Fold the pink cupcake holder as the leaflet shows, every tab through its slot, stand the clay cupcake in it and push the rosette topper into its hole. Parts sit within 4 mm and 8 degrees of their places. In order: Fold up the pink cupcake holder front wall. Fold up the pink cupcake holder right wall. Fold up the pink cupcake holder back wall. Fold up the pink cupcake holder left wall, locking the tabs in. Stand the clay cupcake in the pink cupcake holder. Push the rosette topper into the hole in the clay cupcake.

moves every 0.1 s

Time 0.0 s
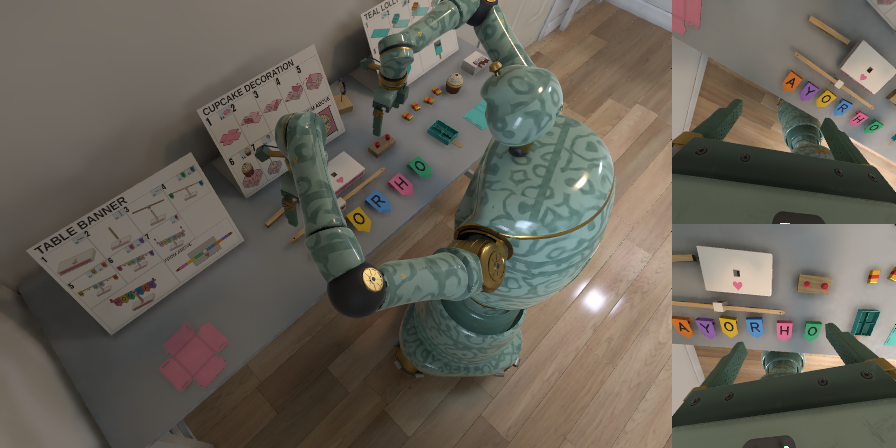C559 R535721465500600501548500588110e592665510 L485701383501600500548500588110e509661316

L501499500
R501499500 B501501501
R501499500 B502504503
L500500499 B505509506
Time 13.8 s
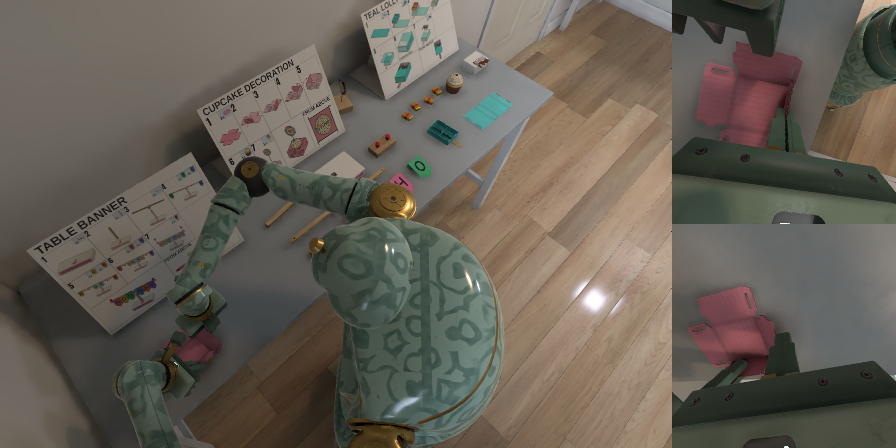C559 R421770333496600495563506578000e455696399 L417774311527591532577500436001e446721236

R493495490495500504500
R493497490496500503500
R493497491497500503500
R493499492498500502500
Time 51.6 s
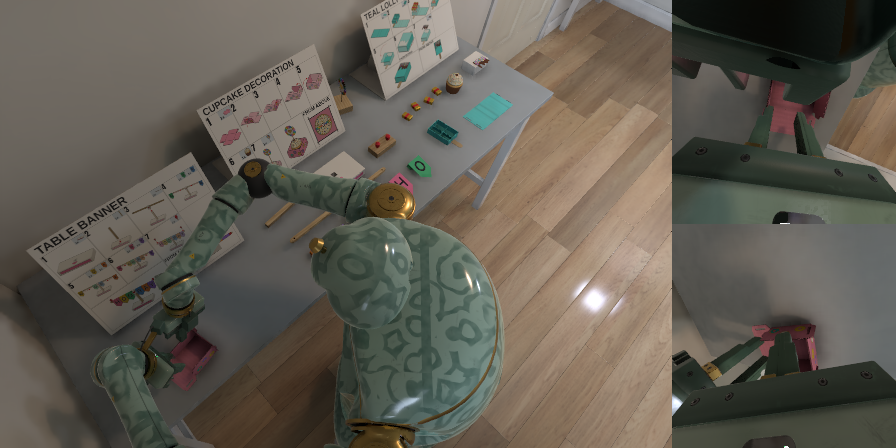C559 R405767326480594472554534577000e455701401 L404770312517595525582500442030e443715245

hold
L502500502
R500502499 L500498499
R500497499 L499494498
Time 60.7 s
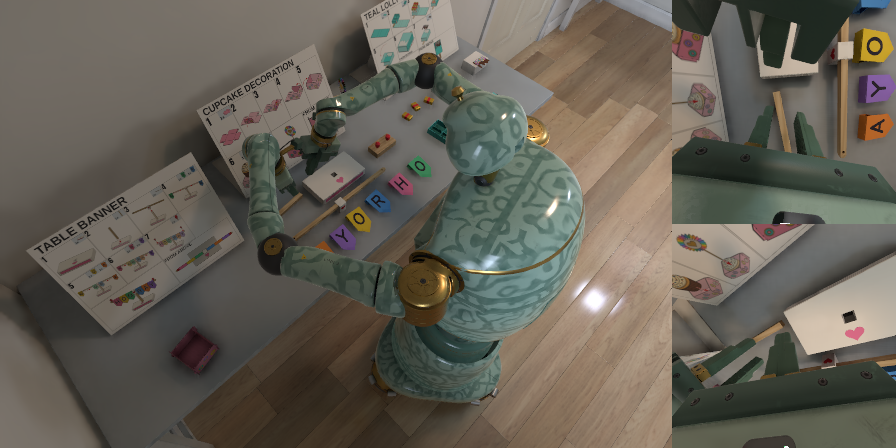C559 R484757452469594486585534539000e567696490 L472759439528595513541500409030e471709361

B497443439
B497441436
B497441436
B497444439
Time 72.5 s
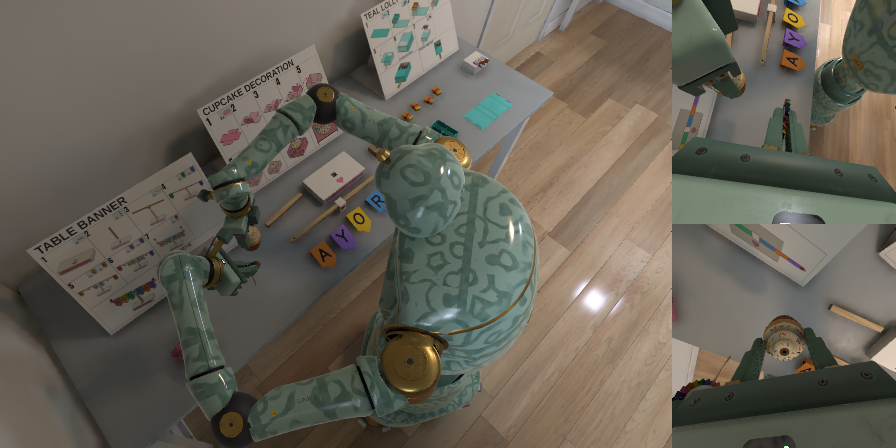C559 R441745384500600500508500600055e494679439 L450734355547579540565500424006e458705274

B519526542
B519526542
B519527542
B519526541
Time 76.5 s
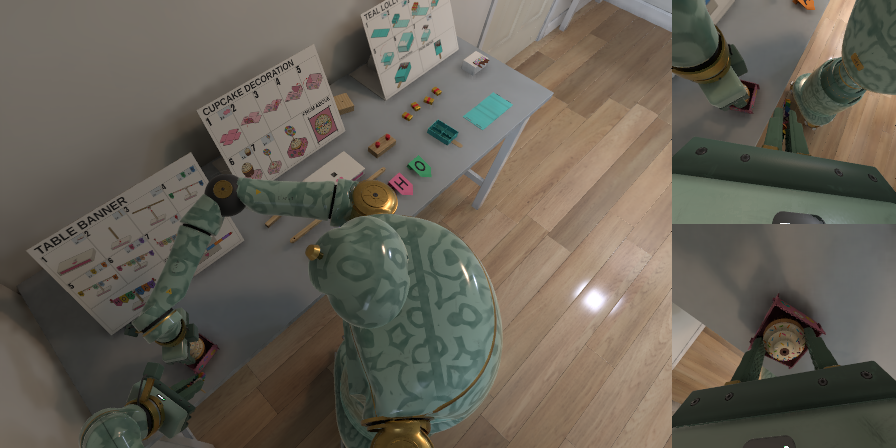C559 R412766320500600500479500598055e442692383 L430734294533579552585500447006e462705216

R502499500
R501501500
R501503500
hold
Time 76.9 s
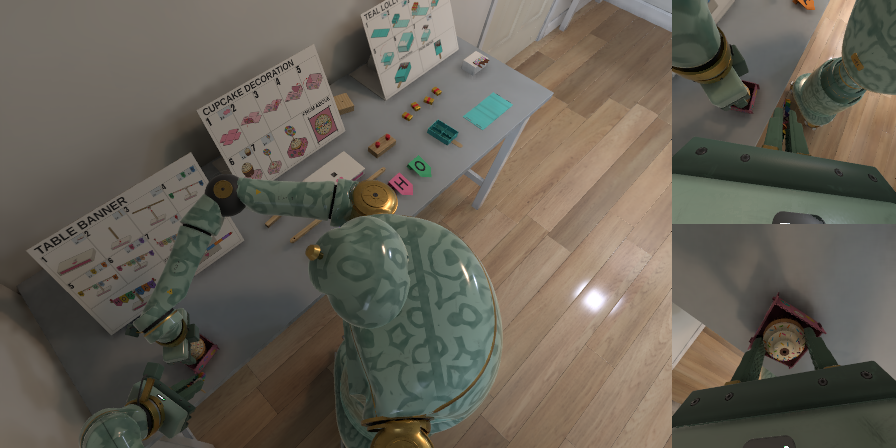C559 R412767320500600500479500598055e442692383 L430734294533579552585500447006e462705216

hold
hold
R501499500500500500510
R501500500500500500505
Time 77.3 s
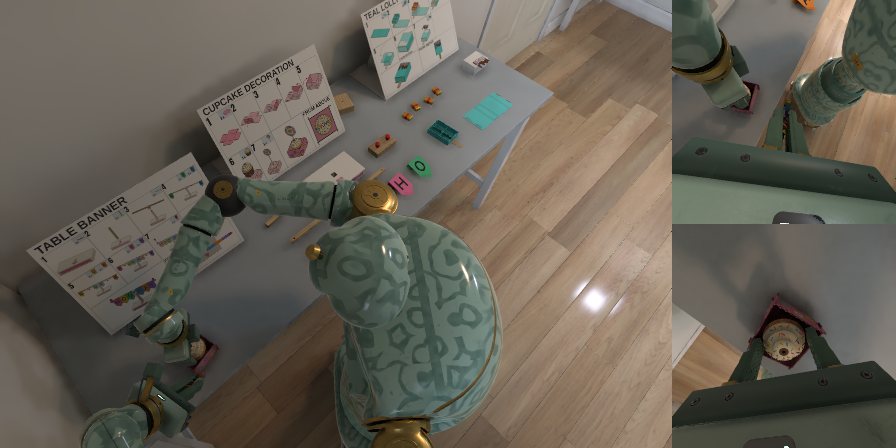C559 R412767320500600500479500598063e442692383 L430734294533579552585500447006e462705216

hold
hold
R500496500
R501490500
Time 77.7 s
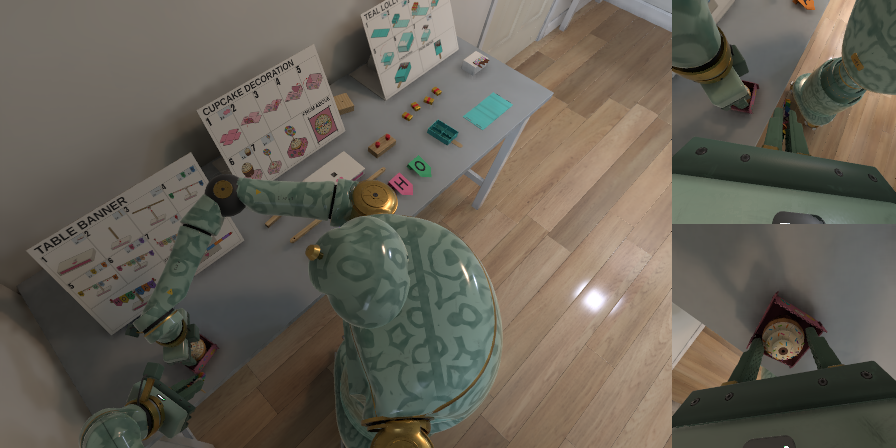C559 R412766320500600500479500598060e442692383 L430734294533579552585500447006e462705216

R501480500
R502469501
R505467504501504503500
R508475507502511507500
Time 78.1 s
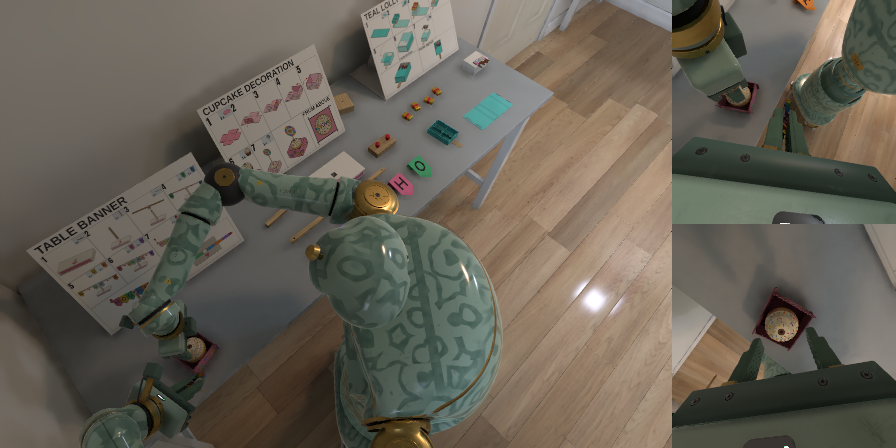C559 R413754321497600501483498599060e443685385 L430734294533579552585500447006e462705216

R511484511504518511500
R513491514505522513500
R514495514505524514500
R515497515505524515500
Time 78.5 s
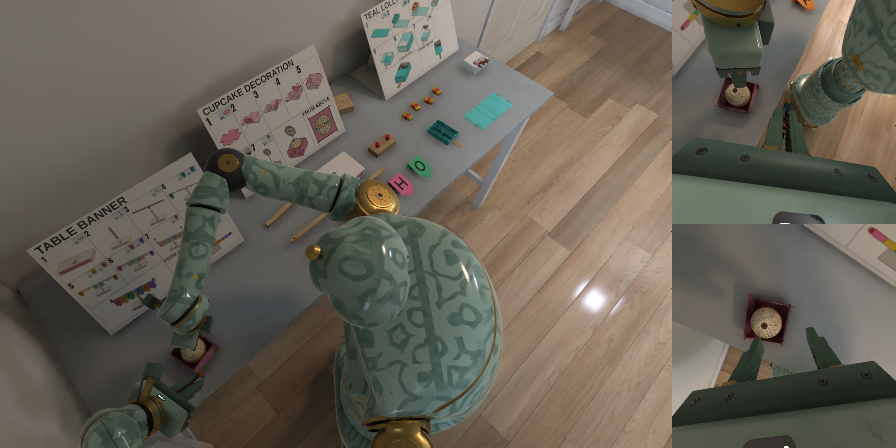C559 R419751327479597512518492598060e445678389 L430734294533579552585500447006e462705216

R516497516505525515500 L497499507
R517497517505525515500e502492495 L490497521
R517497517504524514500e502492490 L483496533
R517497517504524514500e502492486 L479496540
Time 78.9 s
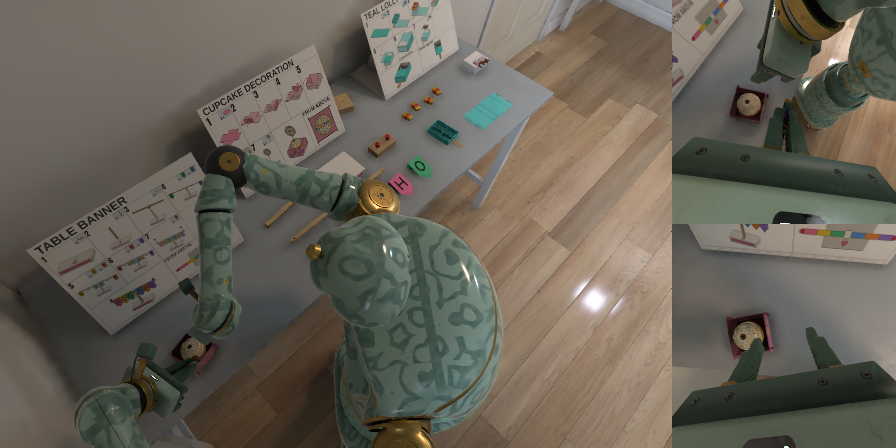C559 R426750335465589528554494584060e447673387 L424733305533579552585499447006e457704224

R516496515505523513500 L478496543
R515496513504520512500 L477495544
R511498509503513508500 L482502537500500501500
R505499504502506503500 L488513524
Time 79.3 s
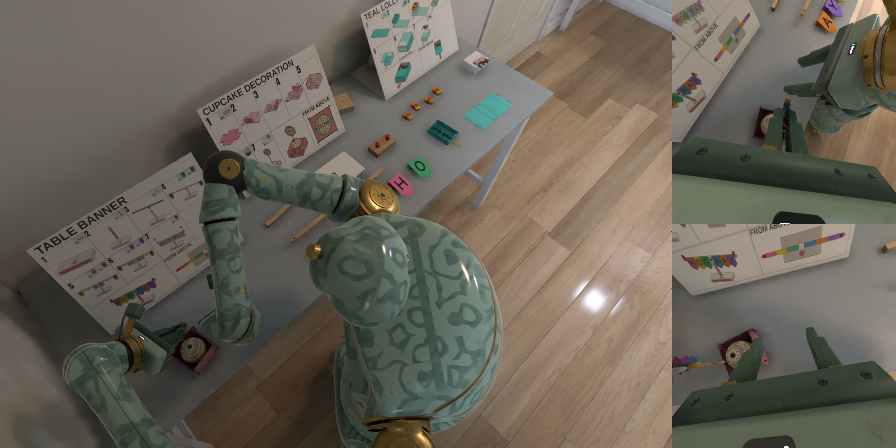C559 R432749339461582542573500568060e447670381 L415733321534579551584499446006e450702244

L493516512
R500499499500500500500 L498509504
R501499500
hold
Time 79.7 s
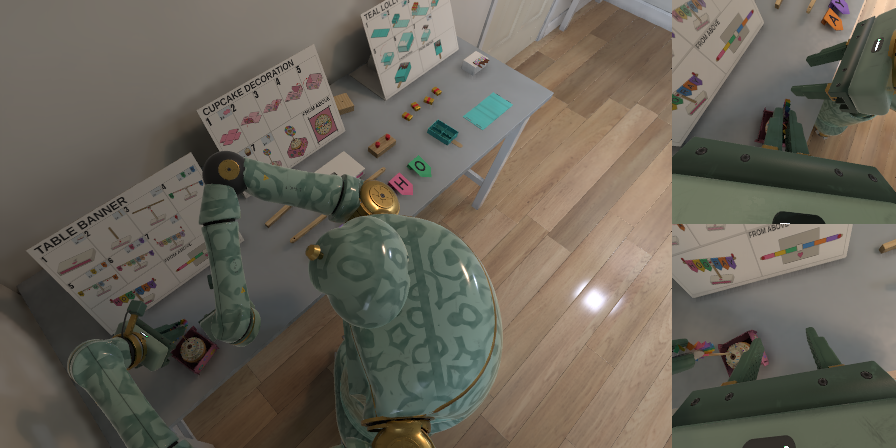C559 R431748339461582542574500568060e447670381 L414737323533579552585500447006e450704248

hold
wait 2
L500499499
L500499498
hold
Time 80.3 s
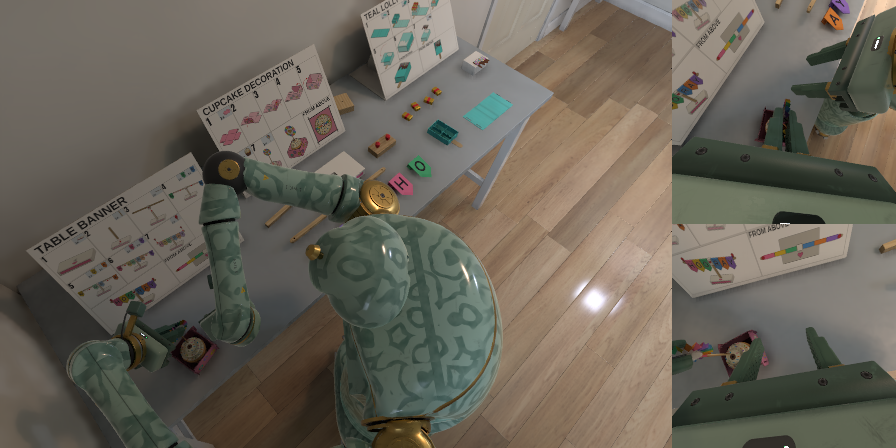C559 R431748339461582542574500568060e447670381 L414737323533579552585500447006e450704248

hold
hold
R501500500500500500506 L509493486
R500500499500499499500 L518488470
R494501493499492495500 L523492458
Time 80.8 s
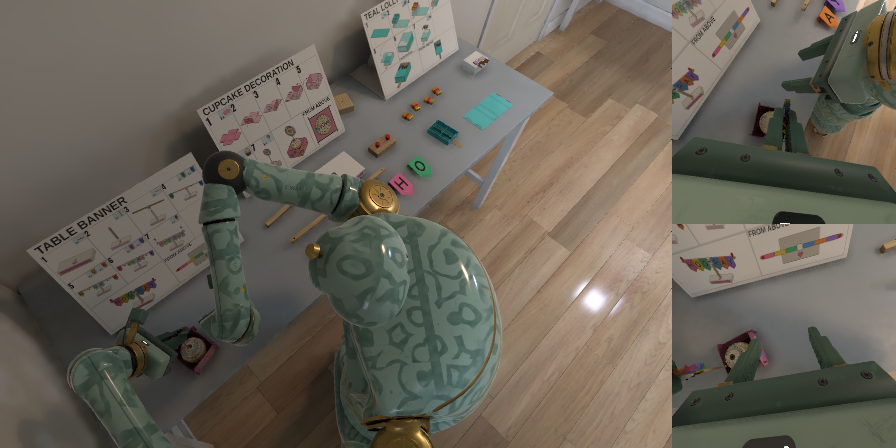C559 R431749339461582542573500568066e447670381 L418734316532579552585500447006e452704239

R488503488497484491500 L525498454
R483505486495479487500 L523501457
R481505484495476485500 L519502464
R480505483495474485500 L512501479
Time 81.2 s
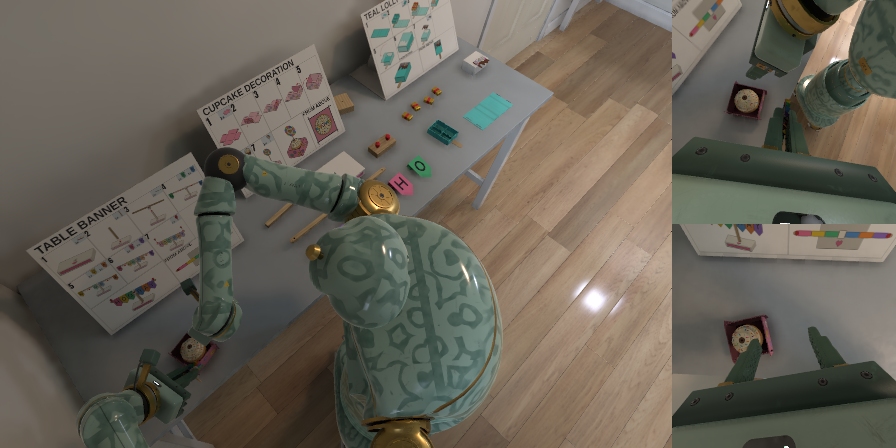C559 R424751333467591526549492587066e446674386 L427734298532579552585501447006e459706220

R481505483494474485500
R481505483494474485500
R482506483495474485500
R486509483495474485500 L501499499
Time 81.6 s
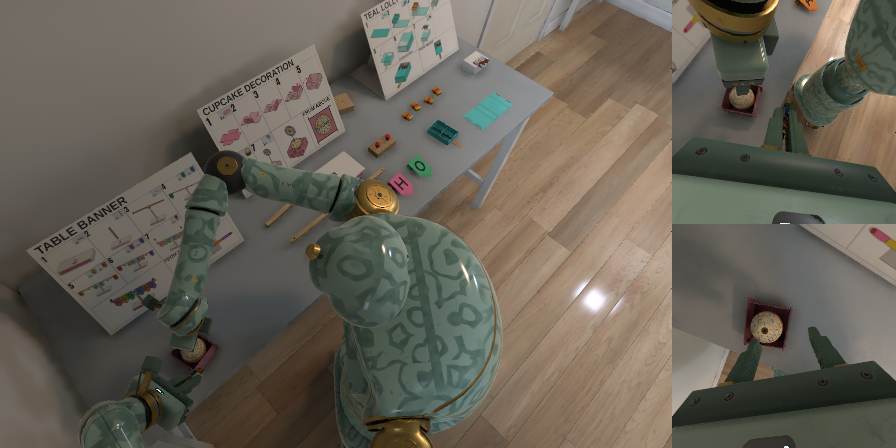C559 R416753325482598509510492599066e445679388 L428735297533579552585500447006e460707219

R491514485495476485500
R495518489495480488500
R497520493496486493500
R499521497498493497500
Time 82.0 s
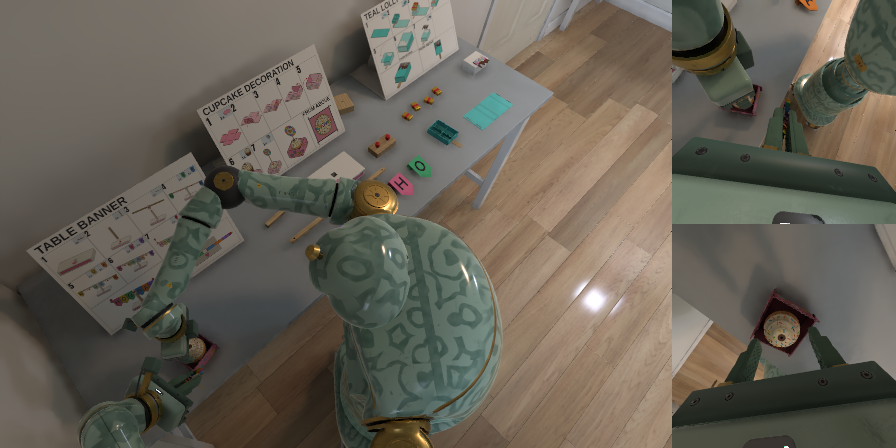C559 R413761321499600500480500598066e443688384 L428735297533579552585500447006e460706219

R501520499
R501512500
hold
hold
hold
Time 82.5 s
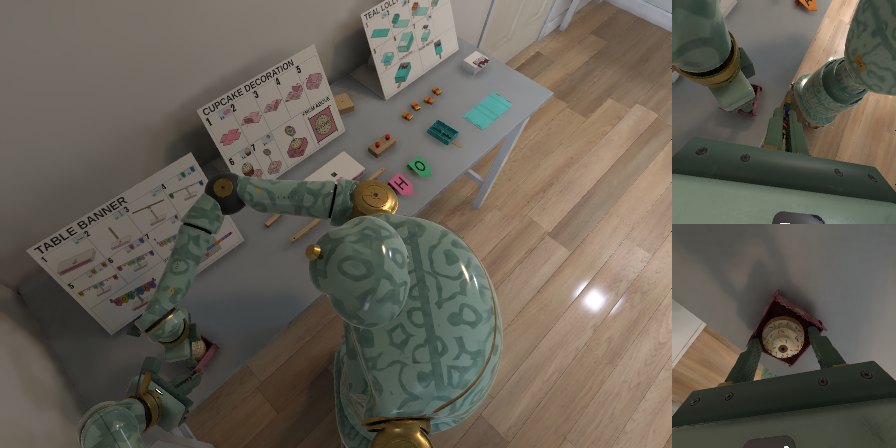C559 R413767320500600500478500597066e442691384 L428734297533579552585500447006e460706219

R500500500500500500492
hold
R501499500500500500492
hold
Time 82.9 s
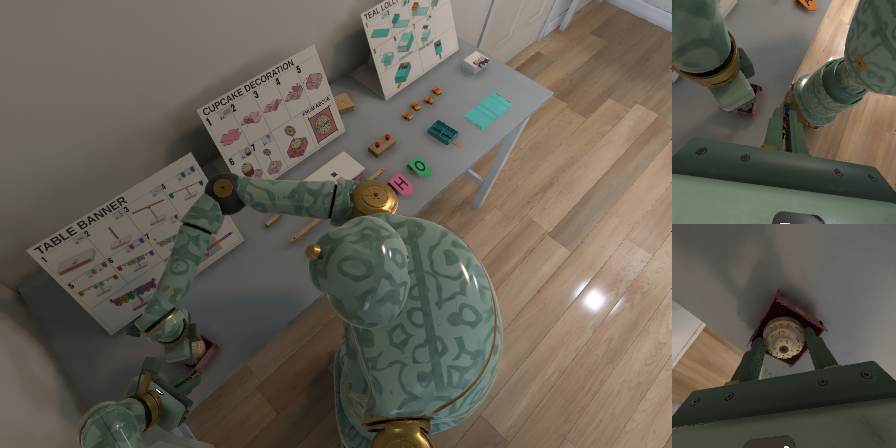C559 R413767320500600500478500597055e442691384 L428735297533579552585500447006e460706219

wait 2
R501499500500500500492
R501497500
R500496501
R499497502
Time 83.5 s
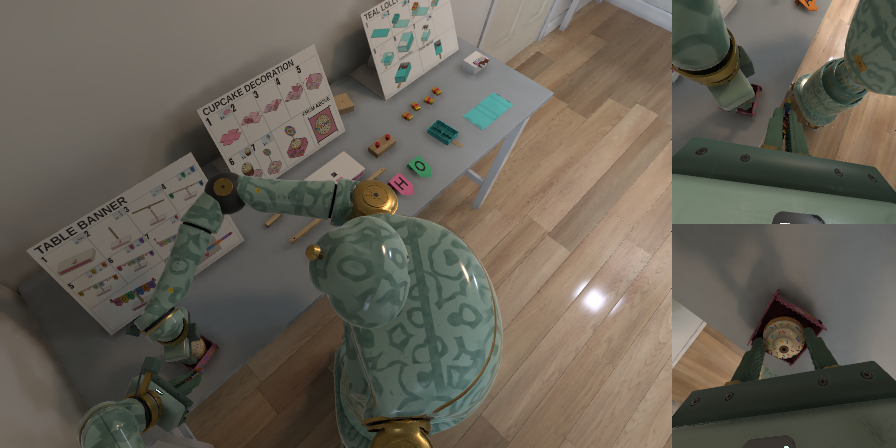C559 R413766320500600500478500597055e442691384 L428734297533579552585500447006e460706219

R499500502
R500502501
R501502500
R501501500
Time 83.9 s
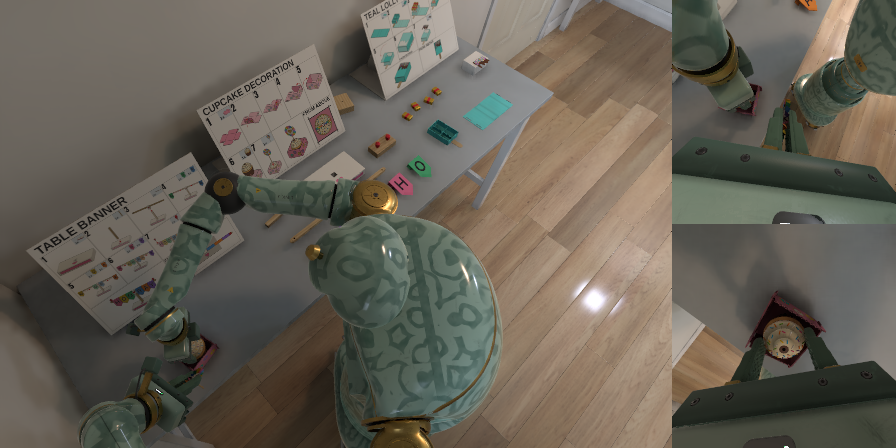C559 R412767321500600500478500597055e442691384 L428735297533579552585500447006e460706219

hold
hold
R500499500500500500533
hold
hold
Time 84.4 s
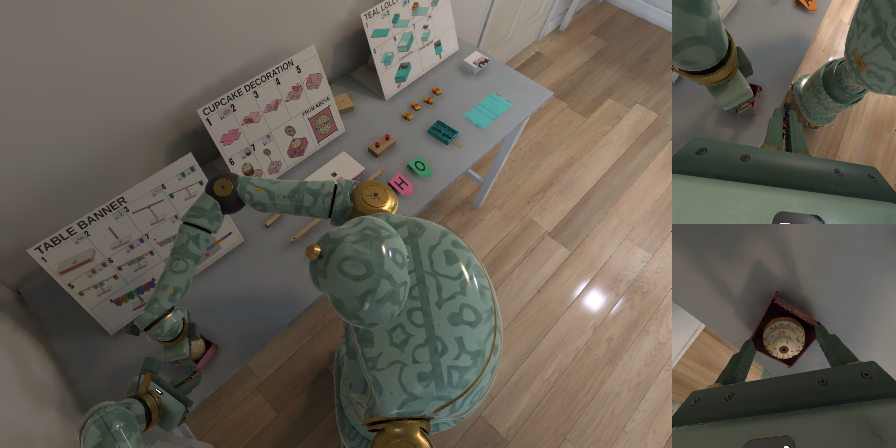C559 R412767321500600500478500597088e442691384 L428735297533579552585500447006e460706219

hold
R501497500500502500500 L506499496e504497493
R501493500500504500500 L514499489
R501492500500511500500 L520498484
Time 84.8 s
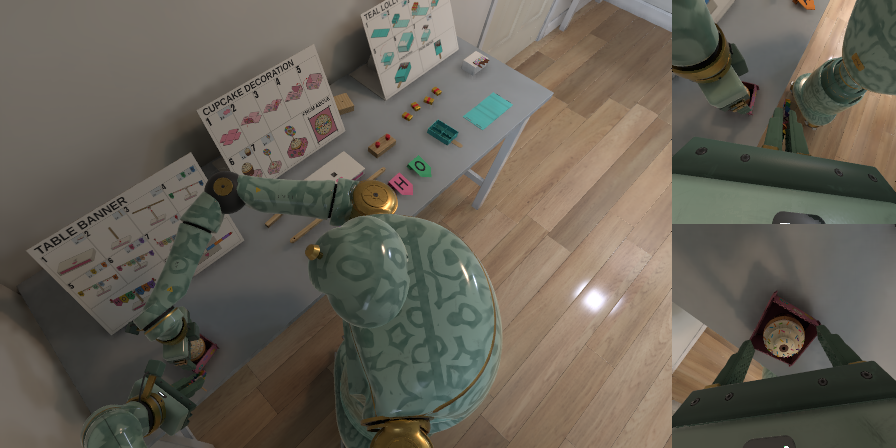C559 R412766321500600500481500598088e442690384 L431734294533579552585500447006e462706216

R500495500501520500500 L521497483
R500498500501526500500 L516498487
R500499500500528500500 L508500494
R500500500500528500500
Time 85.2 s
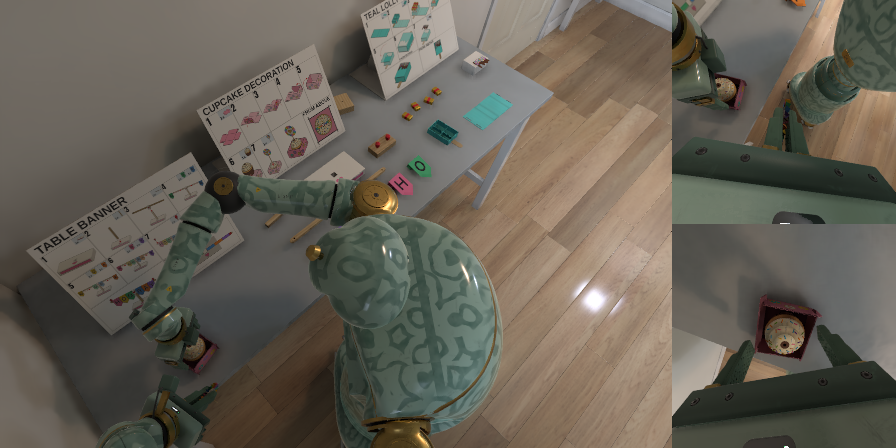C559 R412764321500600500517500599088e442691384 L437734289533579552585500447006e467706209

R500500500500529500500e499508501 L501499500
R500502500500524500500
R500507500500516500500
R501513500500509500500
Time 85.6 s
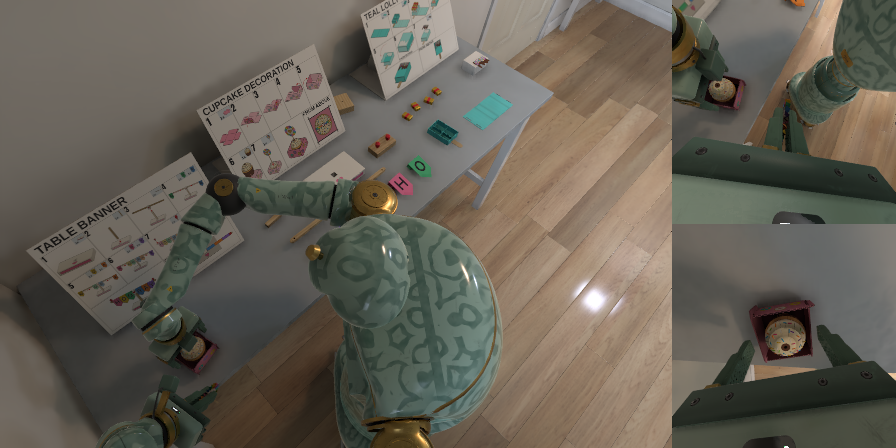C559 R412766321500600500550500587088e442694384 L437734289533579552585500447006e467706209

R501517500
R500514500
R500507500
hold
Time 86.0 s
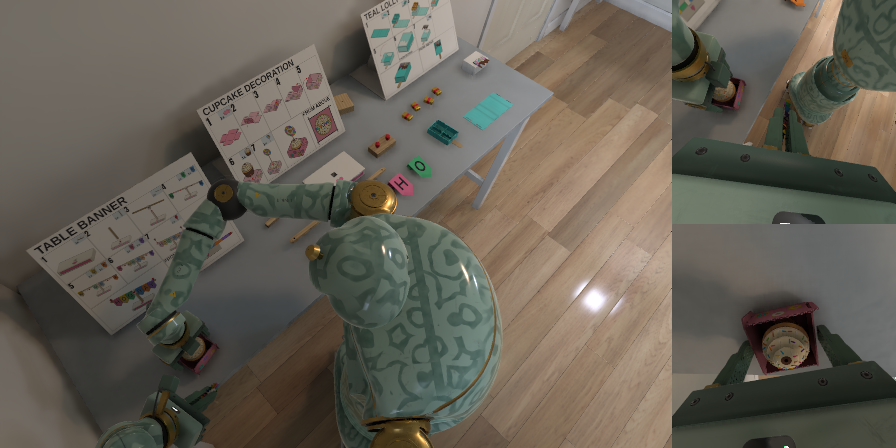C559 R412772320500600500552500585088e442697384 L437734289533579552585500447006e467706209

hold
R501499500500500500460
R501499500500500500460
R501499500500500500460
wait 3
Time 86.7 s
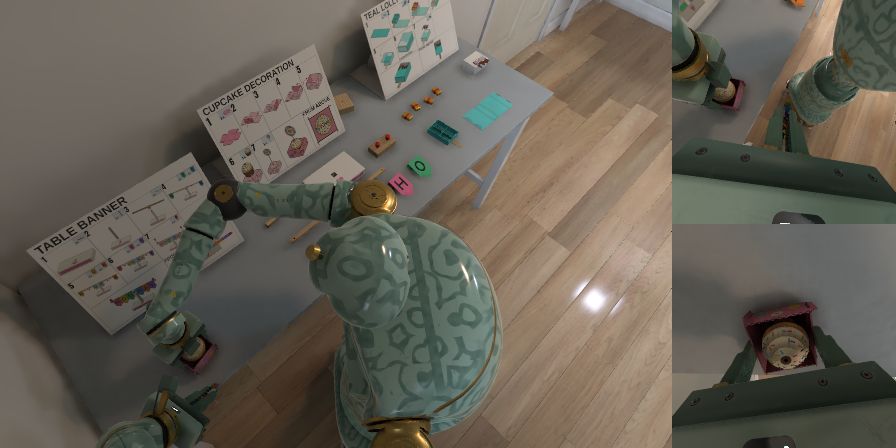C559 R412772320500600500552500585074e442697384 L437734289533579552585500447006e467706209

R500500501500500500490
R500499501500500500490
R500499500500500500490
hold
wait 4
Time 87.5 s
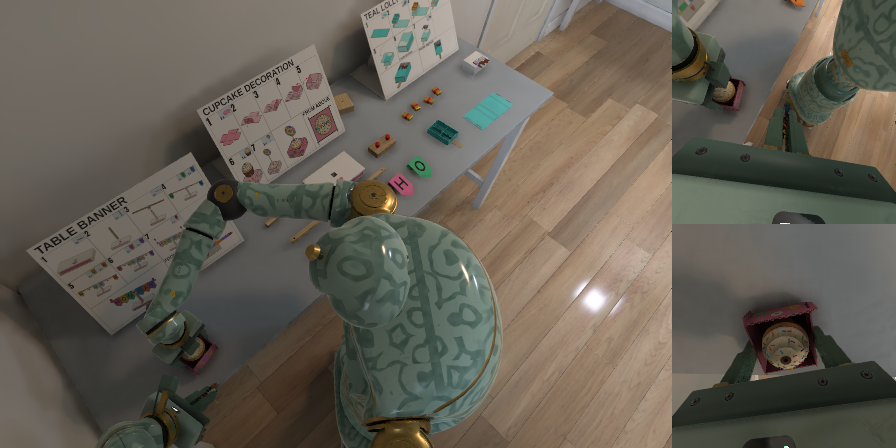C559 R412772320500600500552500585074e442697384 L437734289533579552585500447006e467706209

R501500500500500500510
hold
hold
hold
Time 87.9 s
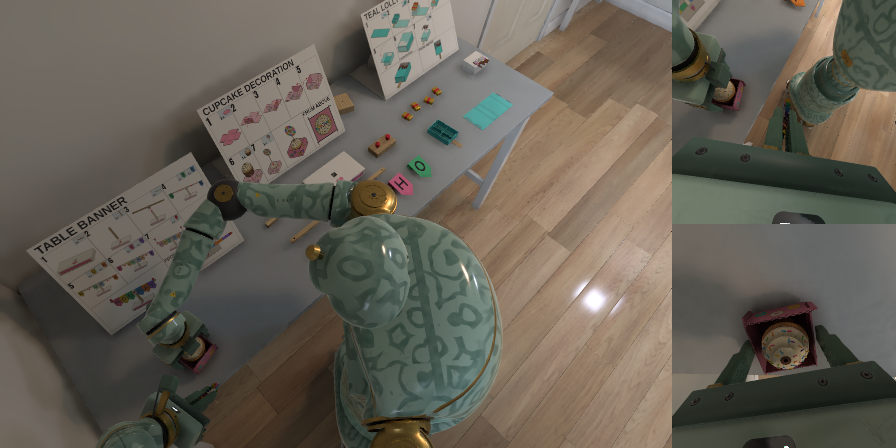C559 R412772320500600500552500585084e442697384 L437734289533579552585500447006e467706209

R501494500
R501484500
R501474501
R503467503
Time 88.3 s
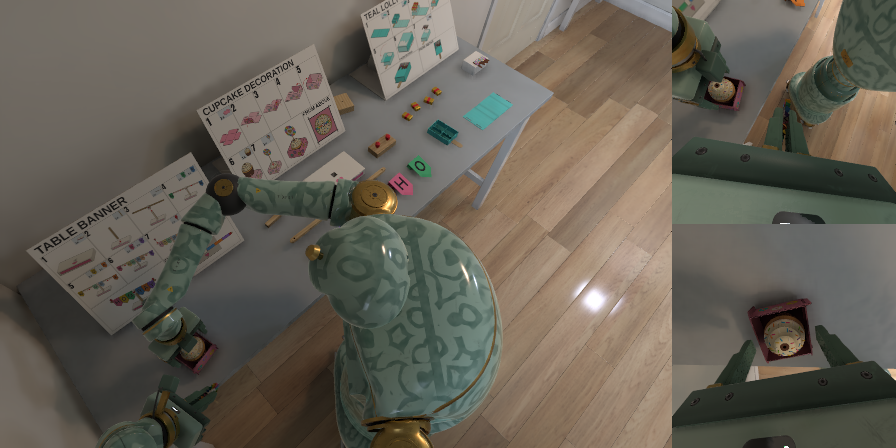C559 R412764321500600500552500585084e442693385 L437734289533579552585500447006e467706209

R510470511501500502500 L496500506
R521483523503501505500 L489499517
R528494532505502507500 L482499528
R530498536505502507500 L477499534
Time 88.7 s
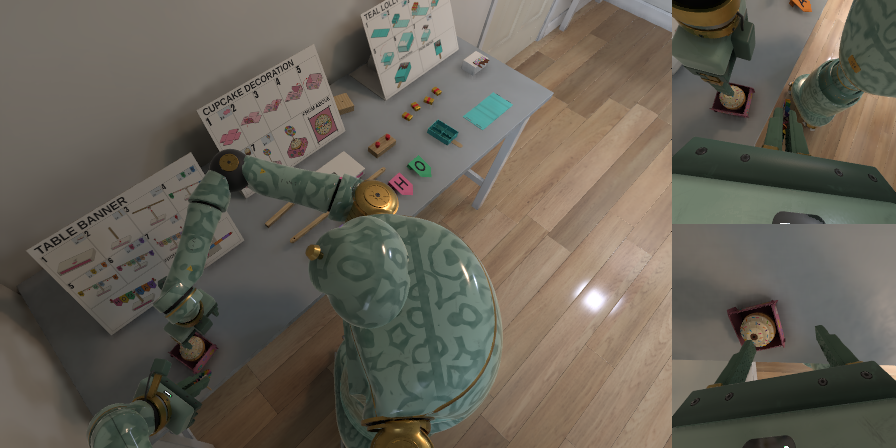C559 R422757331492600505554500584084e444685395 L431734298533579552584499446006e462706216

R529500533505502506500 L475499536
R525500528504501505500 L475499536500499501500
R517500520503501504500 L474499537
R508500509 L474499538
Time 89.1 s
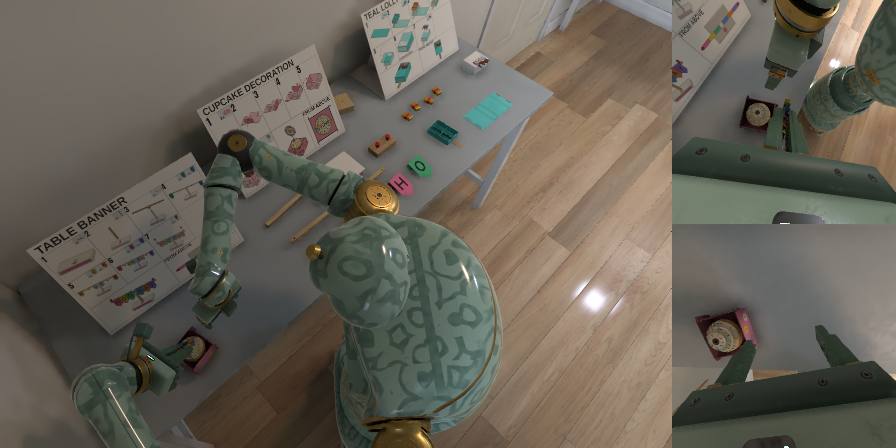C559 R431757341485598509555501583084e448682405 L420734313533579552585499447006e453704233

L478502532
L484509522501499501500
L491510513
L497505505
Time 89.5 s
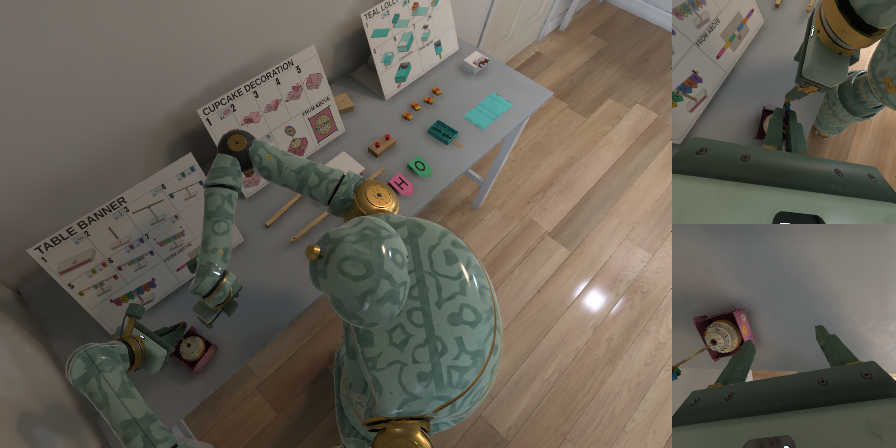C559 R431757342485598509555500583084e448682405 L414737322533579552585500447006e450705247

hold
L500499500500499500500
hold
hold
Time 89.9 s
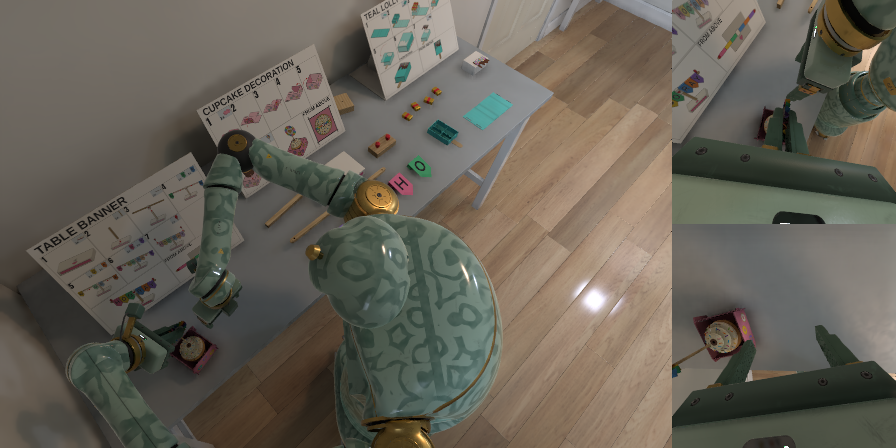C559 R431757342485598509555500583084e448682405 L414737322532579553585500448006e450705247

L500502499
L500504499
L500505499
L500505500
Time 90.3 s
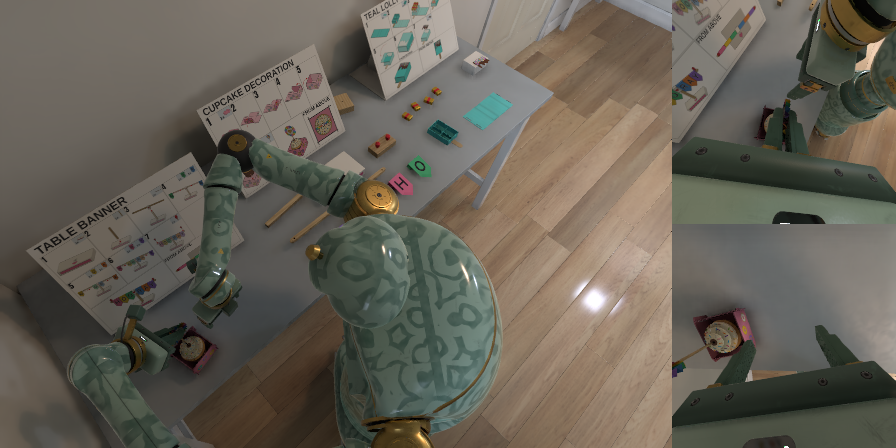C559 R431757342485598509555500583084e448682405 L413739322532579553585500448006e450706247

L500504500
L501504500
L501505500
L500505500
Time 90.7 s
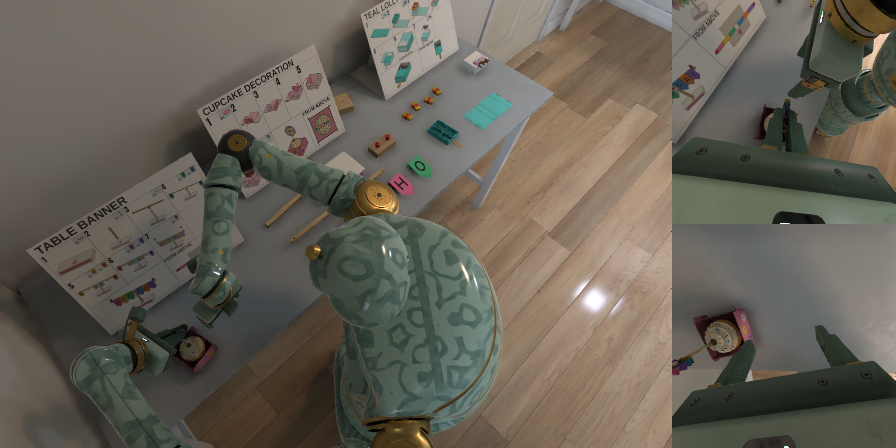C559 R431757342485598509555500583084e448682405 L413741322532579553585500448006e450707247

L500503500
hold
hold
L501504500
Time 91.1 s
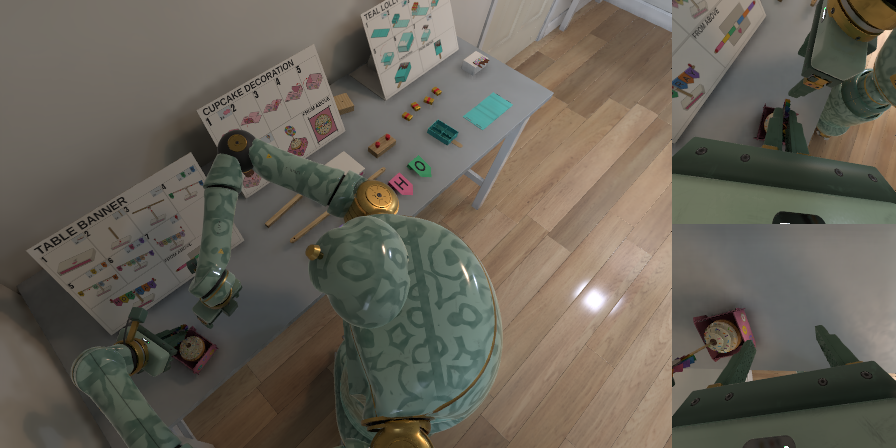C559 R431757342485598509555500583084e448682405 L413742322532579553585500448006e450708247

L500508500
L500509499501500500500
L500508499501500499500
L500506499501500499500
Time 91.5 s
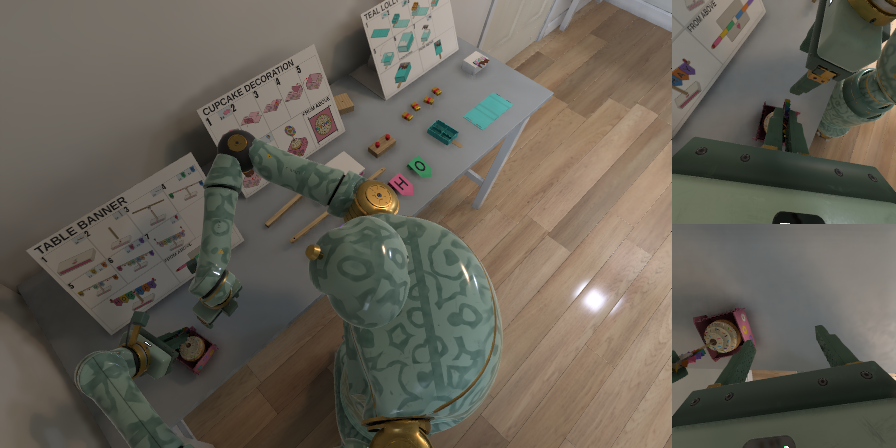C559 R431757342485598509555500583084e448682405 L413746322533578553585500448006e451711247

L500505500
L500504500
L501503500
hold
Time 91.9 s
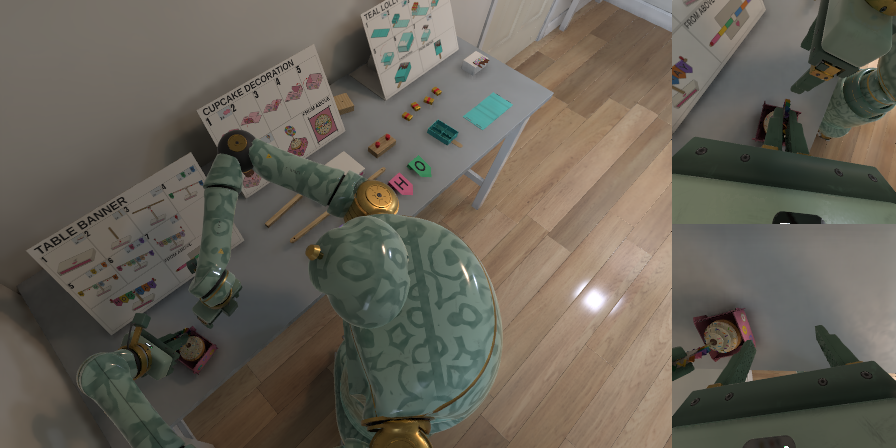C559 R431757342485598509555500583084e448682405 L413748322533577554585500448006e451712247

hold
hold
L500501500
L500502500
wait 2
L500502500500500500524
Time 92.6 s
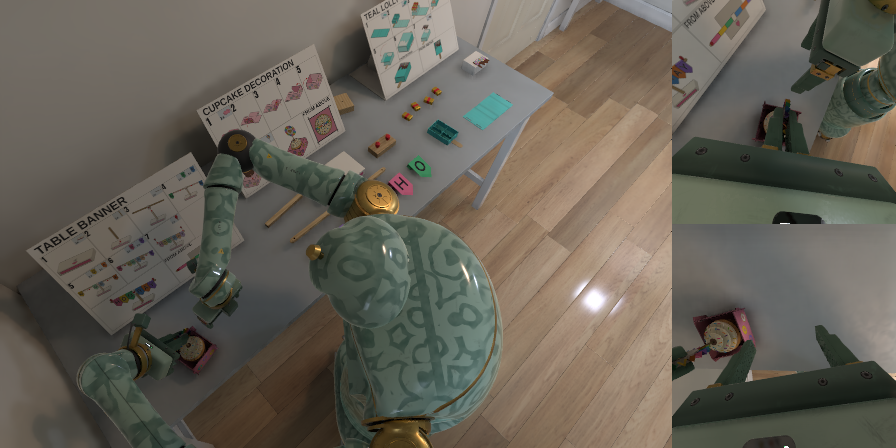C559 R431757342485598509555500583084e448682405 L413748322533577554585500448006e451712247

hold
hold
hold
R506492502 L501492500
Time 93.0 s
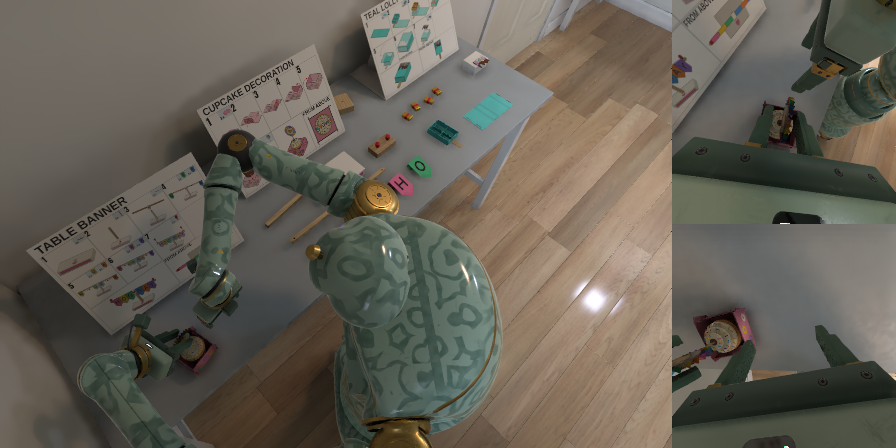C559 R431757342485598510555500583084e448682405 L413748322533577554585500448030e451712247

R514481506 L501479500
R519473508 L501468495e498479495
R520471508 L502464487e499476490
R516478506 L501468480
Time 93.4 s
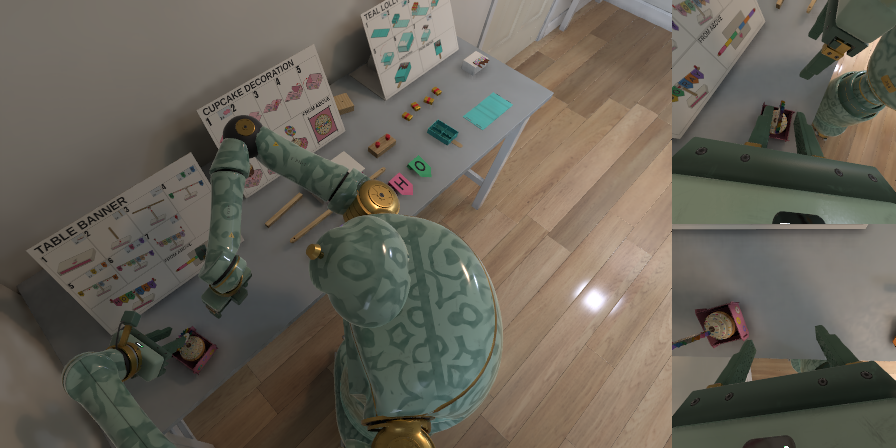C559 R438746345485598509555501583084e452676410 L413735318533578554585500448030e451705245

L500477476
L499487481
R501500500 L500494491
hold
